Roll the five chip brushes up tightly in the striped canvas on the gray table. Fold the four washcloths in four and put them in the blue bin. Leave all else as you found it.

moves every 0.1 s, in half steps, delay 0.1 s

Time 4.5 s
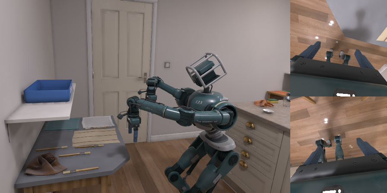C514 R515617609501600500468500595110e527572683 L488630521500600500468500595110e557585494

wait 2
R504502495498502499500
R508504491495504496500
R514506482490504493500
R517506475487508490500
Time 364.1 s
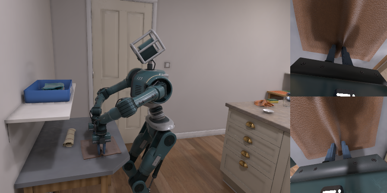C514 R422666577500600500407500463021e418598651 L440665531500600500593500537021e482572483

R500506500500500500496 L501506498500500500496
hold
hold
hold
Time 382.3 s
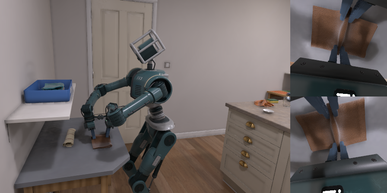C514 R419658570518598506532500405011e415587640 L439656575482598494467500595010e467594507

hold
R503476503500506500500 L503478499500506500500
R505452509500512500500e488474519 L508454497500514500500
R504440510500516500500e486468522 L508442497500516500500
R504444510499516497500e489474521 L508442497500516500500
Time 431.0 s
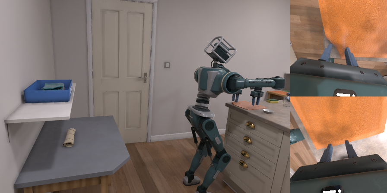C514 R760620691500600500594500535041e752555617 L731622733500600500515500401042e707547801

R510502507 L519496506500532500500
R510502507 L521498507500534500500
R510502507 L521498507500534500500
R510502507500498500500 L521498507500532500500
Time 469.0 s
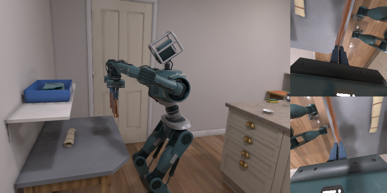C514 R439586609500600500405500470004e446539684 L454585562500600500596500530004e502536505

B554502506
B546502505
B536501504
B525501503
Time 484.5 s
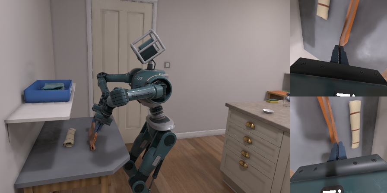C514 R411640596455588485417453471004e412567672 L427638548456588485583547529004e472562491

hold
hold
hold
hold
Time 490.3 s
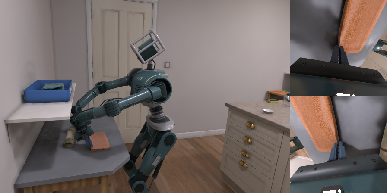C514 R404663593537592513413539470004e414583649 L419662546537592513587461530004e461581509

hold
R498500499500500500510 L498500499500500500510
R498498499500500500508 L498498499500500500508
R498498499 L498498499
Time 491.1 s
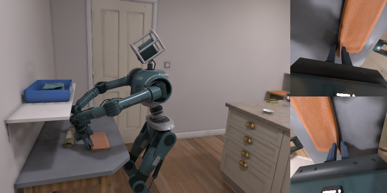C514 R403663593537592513413539470016e414583648 L419661546537592513587461530022e460581509

R496494498497500507510 L492494499497500507506
R494494498497500507500 L494494498497500507500
R493494497497500507500 L494494498496500509500
R492490499497500512500 L493490497495500511500
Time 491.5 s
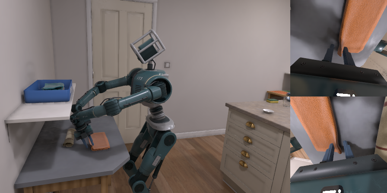C514 R402662592532594511411534469030e413582650 L418660545532594511589466531030e461580508

R492486499496500516500 L491486496496500514500
R492484499494500515500 L491484496496500516500e505474483
R493484497494500515503 L491484496494500515503
R494490498 L494490498496500509500
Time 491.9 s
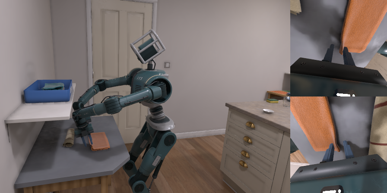C514 R400659592522597508408524468030e412579653 L416657544522597508592476532030e462576504

hold
hold
hold
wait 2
R499494497497490503500 L511494509500490504500
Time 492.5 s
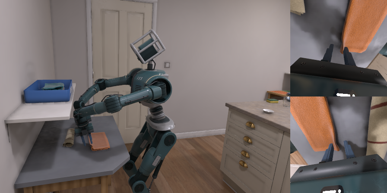C514 R400658591520598507408521468033e412578655 L415656544520598507592479532033e462574503

R497488492493480506503e496484498 L521488518499480508503
R496484490492478508500 L525484517498476510500
R498484490492476508500 L523484516498474510504
R495484491492476508500 L523486516498474510500
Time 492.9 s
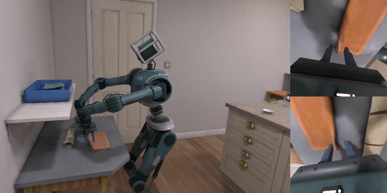C514 R399656590516599505411517457036e412575655 L419654547514599508589484543036e465572500

R496484490492476508504 L523484518500476511500
R497484488493476506500 L523484518500476511500
R498486488491476505500 L523486516499474508503
R503492488492474503500 L522492520499472506500
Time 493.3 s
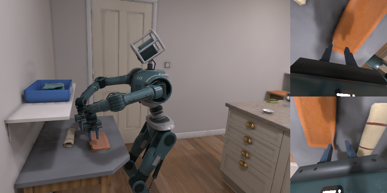C514 R398653588511599503419510443040e411573656 L423652550506599509582490557038e468569495

R508500486496472500503 L516498524499470506500
R512502483496470498500 L513504525500470504500
R512502483496470498500 L513504525498470504503e492498508
R511502485494472499500 L513502525498470504500e492498508
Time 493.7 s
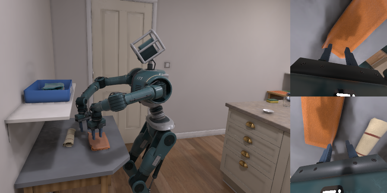C514 R399652585510600500434506425043e411574655 L428650556498600508566495575041e469569494

R511504485494472499500 L512502527499470506500e492502509
R511504485496470498500 L512502527499470506500e492504509
R512502483496470498504 L515502526500472504503
R512502483494472498500 L516502524500470504500
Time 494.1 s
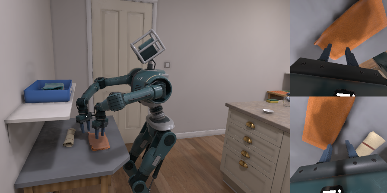C514 R402652582511599498452504412043e412575653 L430651561492600506549498587044e467569496

R512502483494472498500 L513502525500470504500
R512502483496470500500 L513502525500470504500
R511502485496470500500 L511504524500470504500
R513506486497470497500e502500481 L508506521499468506500
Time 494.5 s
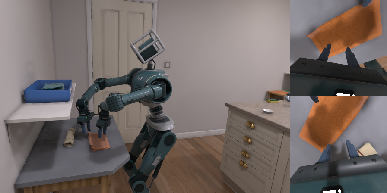C514 R404653578513599497472501404047e412576650 L434651566488599504528499596047e465571499

R514510487500468496500 L501510518498468506500
R517512486500468496500 L497512516500468504500
R519512486500468496500 L497512516500468504500e490516519
R519512486500466496500 L498512514500466504500e489514521
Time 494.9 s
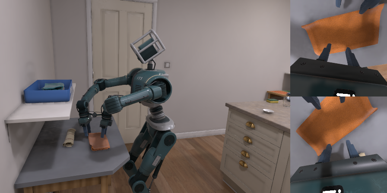C514 R407655575516599500495500400047e413577646 L434653571484599500505501600047e463575503

R516512487500466496500 L498510514500466504500
R516512487500468496500 L500512515500466504500
R516512487502470496500 L498512514500470504500
R512516492501478498500 L496514509501478503500
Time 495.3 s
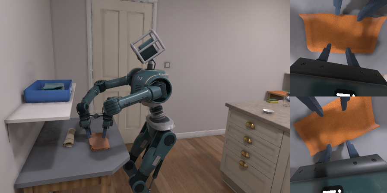C514 R411657572520598504520500402047e414579640 L434656574481598496480500598047e461579507

R508518497500488500500 L496516505500488500500
R503518499500492500500 L497518503500492500500
R503516499500494500500 L497518503500494500500
R503512499 L497512501
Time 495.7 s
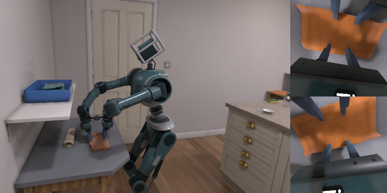C514 R413660571520598507531500405047e415581637 L433659575481598494469500595047e460583510

hold
R500500500
hold
R500500500
R501508503 L501508503
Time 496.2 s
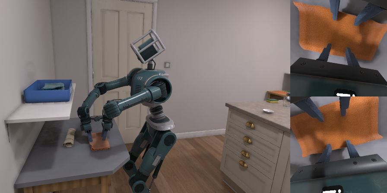C514 R413662571520598507533500406047e416582637 L433661575481598493467500595047e460584510

R500516504 L503516503
R501516503 L501516503
R500510500 L499508502
R500508500 L500506500
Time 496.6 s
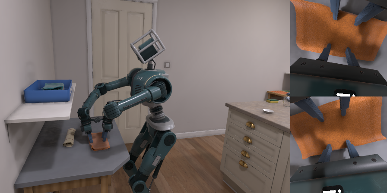C514 R414664571520598507533500405047e416583637 L433663576481598493467500595047e460585511

R500508500 L500506500
hold
L500504500
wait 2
L501504498
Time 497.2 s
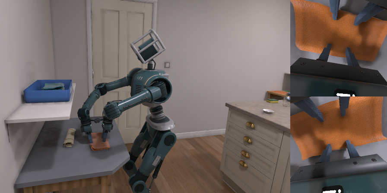C514 R413665571520598507533500405047e416584637 L433664576480598493467500595047e460586511

R500504500500500500494 L501506498500500500494
hold
hold
hold
R500504500498500499494 L500504500500500500494
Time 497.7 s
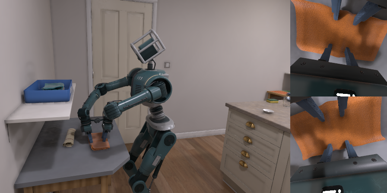C514 R413665571520598507533500405041e416584637 L433664576480598493467500595041e461586511

hold
hold
hold
R500504500500500500494 L501504498500500500494
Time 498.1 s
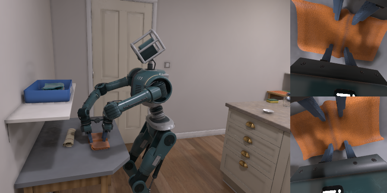C514 R413665571520598506533500405036e416584637 L433664576480598493467500595035e461586511

hold
hold
hold
R500506500500500500494 L503506499499500497494
hold
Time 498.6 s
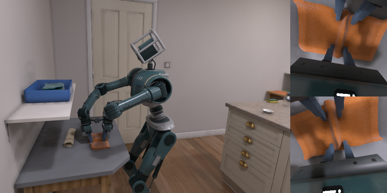C514 R413665571520598506533500405030e416584637 L433664576480598493467500595030e461586511

hold
hold
R500504500500498500494 L502504501500500500494
hold
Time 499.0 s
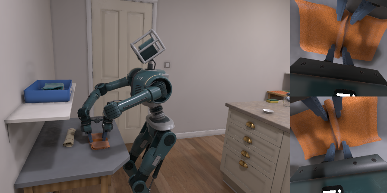C514 R413665571520598506533500405020e416584637 L433664576480598493467500595020e460586512

R500504500500500500500
R499504502500500500494 L501506498501500498494
hold
R500506500
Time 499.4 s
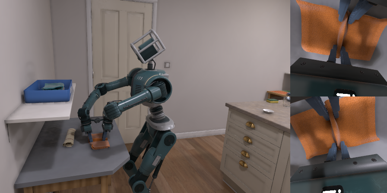C514 R413665571519598507533500406015e416584637 L433664576480598493467500594014e460586512

hold
R500504500500500500495 L501504498500500500495
hold
R499506502500500500496
hold
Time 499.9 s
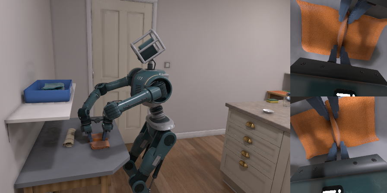C514 R414665571519598507533500406013e416584637 L433664576480598493467500594012e461586511

L503504499498500499496
Le497496503
R499504502501500498497
R499504502501500498504 L503504499501500498500
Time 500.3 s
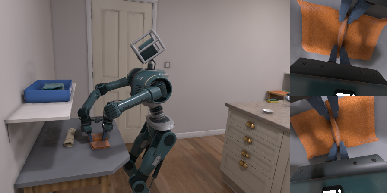C514 R414665571519598506533500406011e416584637 L433664576480598493467500594011e460586512

hold
R499504502502500501504
hold
L501502498
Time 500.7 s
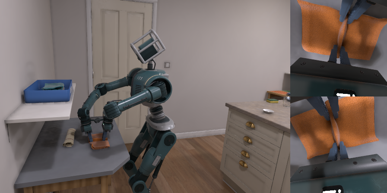C514 R414665571520598507533500406009e416584637 L433664576480598493467500594011e460585512

R499498502 L501498498
R499490502 L503488499
R499482502e494484504 L502482501
R500478500 L500478500
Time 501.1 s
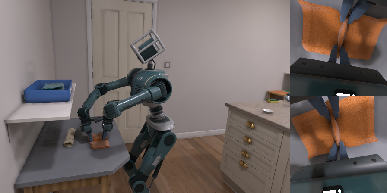C514 R414664571520598507533500406009e416584637 L433663576480598493467500594011e460585511

R498476499 L500478500
R500476500 L500478500
R500482500 L500482500
hold
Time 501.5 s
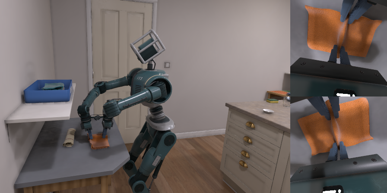C514 R414659571520598507533500406009e415580638 L433658576480598493467500594011e460582510

hold
hold
hold
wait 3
R503482503500506500500 L504482502500506500500
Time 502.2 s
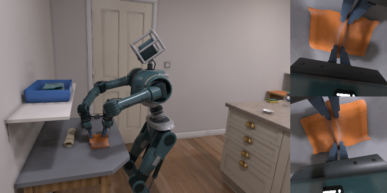C514 R414658571520598507533500406009e415580638 L433657576480598493467500594011e460582510

R506464507500510500500 L508464501500510500500e497472492
R508454508499512502500 L512456498500512500500
R508456508500512500500 L510456498500512500500
R508458508500512500500 L510456498500512500500
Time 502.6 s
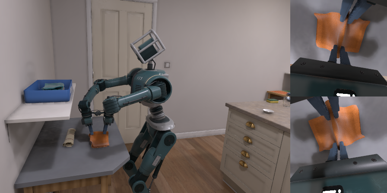C514 R415651573520598506527500404009e413577641 L435650576480598495474500597011e460578509

R508456508500512500500 L509456499498512499500
R508456508500512500504e493472517 L509456499498512499500
R507458509501514498500e494472519 L510458498500512500500
R508460512499522497500e495478528 L509460495498520499500
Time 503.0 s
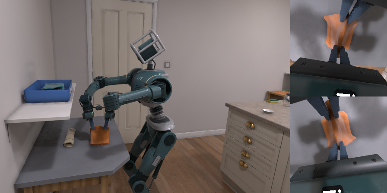C514 R416641574520598504518500402009e412572645 L437640576479598496483500598011e460572506

R509462515496528498500e494478539 L507462494498528499500
R508464517496532500500e495480537 L505464493496532500500
R509462515496534500500 L505464493496534500500
R511462515496534498500 L505462493496534500500
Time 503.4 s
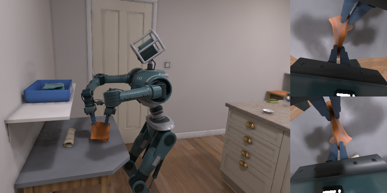C514 R418634577520598498500498400009e411567652 L438633575479598498500502600011e461566503

R510464517498532499500 L505462493496532500500
R508462517497532501500 L503462493496532500500
R508462517496534500500 L505464493496532500500
R508464517496534498500 L505464493496532500500e512466488
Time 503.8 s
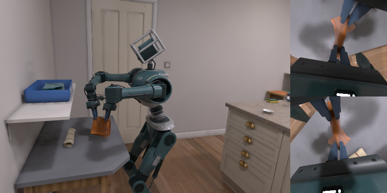C514 R420625581518598490473495404009e411563660 L439624573478598501527505596011e463560500

R508462517496532498500 L503462493496532500500
R503454512492530503500 L497454492492532503500
R499444508490530509500e507462534 L487444490490530509500
R498442506489530511500 L483440488486528512500
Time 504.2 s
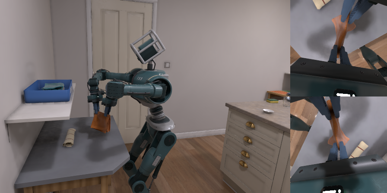C514 R421616584513597481452490413008e411559668 L439615572477597502549510587011e466553498

R496440505486530512500 L482440490486528512500
R496440505486528512500 L482442490486528512500
R495440507487528510500 L482440490486528512500
R495440507487530510500 L482440490486528512497
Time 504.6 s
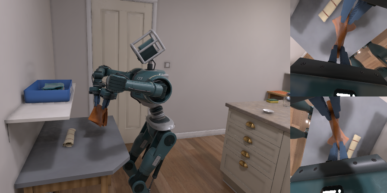C514 R420605584501596472437478425008e413552675 L436603570469595499563521575011e468545498

R497440507487530510500 L481440490489528511497
R497440507486528512500 L480440491489528511497
R495440507488528512500 L480438491486528512497e517466496
R488432502489524515500 L480432491487524514497e519464497
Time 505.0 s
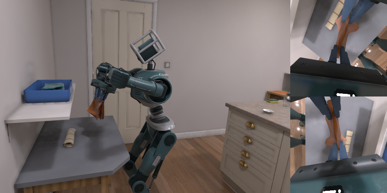C514 R419590586484592463424465445008e416546680 L431589567460592498576534555010e471539497

R483426499490518518504 L473426491488518517497e519466497
R481424498490516518500 L472422490490514519500e518470499
R481422498490516518500 L471422492490514519500e518472499
R481422498490516519500 L471422492490514519500e518474499
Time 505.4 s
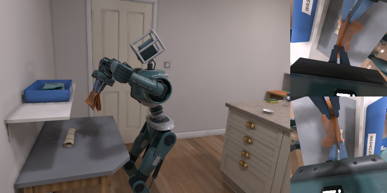C514 R416574586468586460423452459008e418538681 L426573566448585497577548541009e475531496

R479422498491514520500 L472422490490514519500e518476499
R479422498491514520500 L471420492491516520500e518478499
R479420498491516520500 L471420492492514518500
R474420495492512518500e516464494 L468422489492508518500
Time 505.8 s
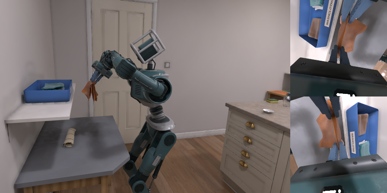C514 R412557585452577458427438470008e421530680 L419556564436577498573561529009e479526496

R467422490493504517500e515470495 L462424486492504518500
R462422488492502518500 L461424485492502518500
R460422487492502518500 L461422485492500518500
R462422488494502519500 L461422485494500519500
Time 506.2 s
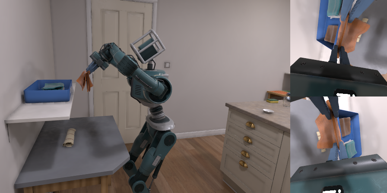C514 R405540583441568457434428477008e424524678 L412539562427568496566572523009e481522498

R462426488494502519500 L459426485495500517500
R456450486496502514500 L455450483496500514500
R448476484496500509500 L451476483496500509500e495498507
R444490483497500507500 L447492482497500507500e491502505
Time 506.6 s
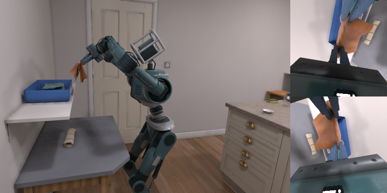C514 R396527580434560455442421480008e425521675 L403526559420560495558579520009e480520500

R446492484498500506500 L447492482499498506500
R449490483499500506500 L448492480499498506500
R447492482499500508500 L448494480498500506500
R447492482497500507500e495504485 L447494482498500506500
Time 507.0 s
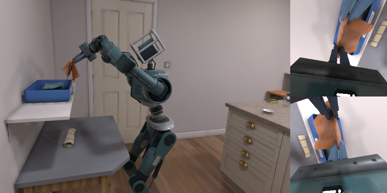C514 R385525576431556454446418481008e423522672 L392524555417556494554582518009e478520502

R451494483498500506500 L451494483498498506500
R469494491 L468496489
L488500497501500503500
R498500499
